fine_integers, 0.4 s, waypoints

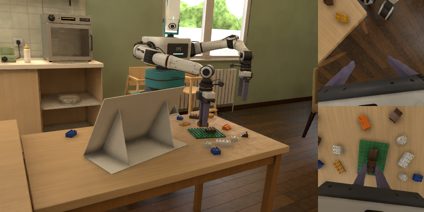R 598 -285 61, 0 1 -100, 86 -50 -1, 30. L 529 209 118, 0 0 -100, -66 75 0, 128. Base. Camera 1369 -1368 482, -69 68 -26, 70 72 4
59770,-28486,6072,-27174,-15627,-1,3038,52930,20864,11777,11132,-29363,-34,12800,0,0,0

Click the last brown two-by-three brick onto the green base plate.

59860,-28899,5565,-27123,-15873,-74,0,52936,20858,11804,11131,-29365,-31,12800,-6,0,0
